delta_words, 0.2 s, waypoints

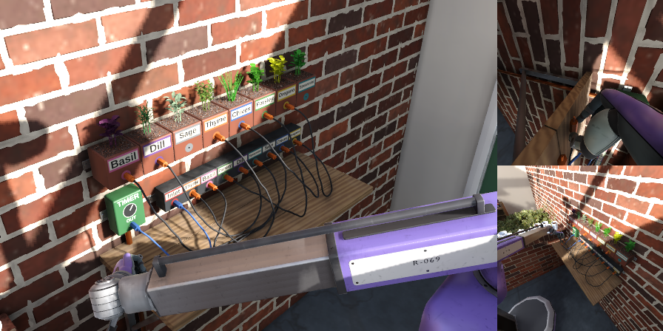R -242 860 864, 59 57 57, -72 4 70, 6, tips 15 30 122, 15 66 123, 6 36 87, -9 31 78, -18 32 70. Base. Camera 878, 0 53 85, 100 0 0

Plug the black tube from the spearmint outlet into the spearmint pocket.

R right 6 down 4 away 4 tipaway 0 open 1t500500500i500500500m500500499r500499499l500500500 B500499500
